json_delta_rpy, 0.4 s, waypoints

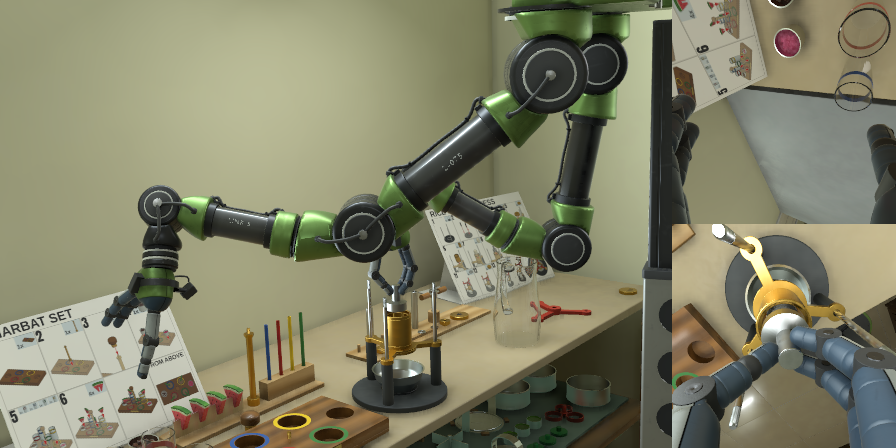R 462 -43 243, -5 -5 -100, -68 -73 7, 7, tips 0 -11 144, 12 13 146, -12 12 146. L 728 506 275, 47 14 -87, -80 49 -35, 126, tips 0 75 145, 12 -74 147, -12 -74 147. Base. Camera -213 1584 744, 44 -88 -20, -90 -43 -5

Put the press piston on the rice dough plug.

{"right": {"position": {"x": 0.0, "y": -0.3, "z": -11.0}, "rotation": {"roll": -0.3, "pitch": 0.6, "yaw": 0.0}, "grip": 0.00, "thumb": {"thumb_x": 0.0, "thumb_y": 13.1, "thumb_z": -6.0}, "index": {"index_x": 0.0, "index_y": -12.8, "index_z": -5.0}, "middle": {"middle_x": 0.0, "middle_y": -11.3, "middle_z": -4.7}}, "left": {"position": {"x": 0.0, "y": -0.1, "z": 0.0}, "rotation": {"roll": 0.1, "pitch": 0.0, "yaw": 0.0}}}
